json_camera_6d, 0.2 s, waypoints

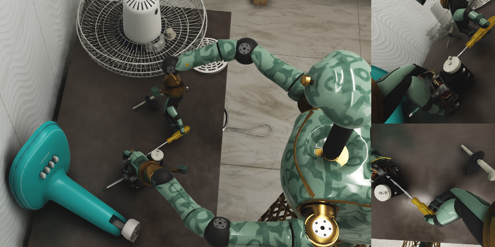R -17 24 1801, 39 92 -5, -36 20 91, 10, tips 12 26 105, 17 49 106, 3 49 105. L -133 128 1735, -15 39 91, 60 77 -23, 71, tips 4 1 103, 19 -84 106, 4 -81 105. Camera 1615, 3 -50 -86
{"right": {"position": [-0.017, 0.024, 1.801], "rotation": [-0.848, 0.339, -0.407, -0.358, 0.198, 0.912], "gripper": 0.010, "thumb": [0.012, 0.026, 0.105], "index": [0.017, 0.049, 0.106], "middle": [0.003, 0.049, 0.105]}, "left": {"position": [-0.133, 0.128, 1.735], "rotation": [0.784, -0.510, 0.353, 0.601, 0.766, -0.229], "gripper": 0.071, "thumb": [0.004, 0.001, 0.103], "index": [0.019, -0.084, 0.106], "middle": [0.004, -0.081, 0.105]}}

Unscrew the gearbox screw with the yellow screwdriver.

{"right": {"position": [-0.018, 0.024, 1.799], "rotation": [-0.827, 0.344, -0.445, -0.456, 0.052, 0.888], "gripper": 0.001, "thumb": [0.014, 0.044, 0.099], "index": [0.016, 0.035, 0.101], "middle": [0.003, 0.046, 0.104]}, "left": {"position": [-0.133, 0.129, 1.739], "rotation": [0.788, -0.509, 0.348, 0.597, 0.770, -0.226], "gripper": 0.056, "thumb": [0.015, -0.047, 0.094], "index": [0.017, -0.054, 0.107], "middle": [0.003, -0.064, 0.104]}}
